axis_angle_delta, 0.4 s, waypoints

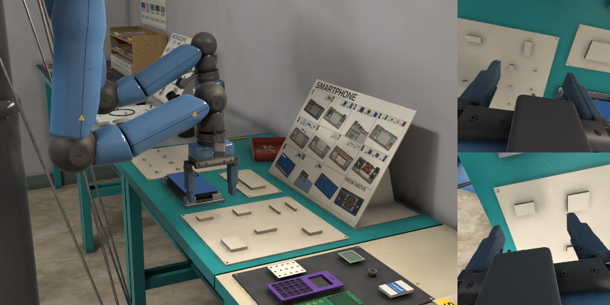R 329 -196 68, 0 0 -100, 100 0 0, 94. L 489 183 134, 10 0 -99, -1 -100 0, 94. Base. Camera -170 -1396 585, 39 87 -31, 91 -41 0

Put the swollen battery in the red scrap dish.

done
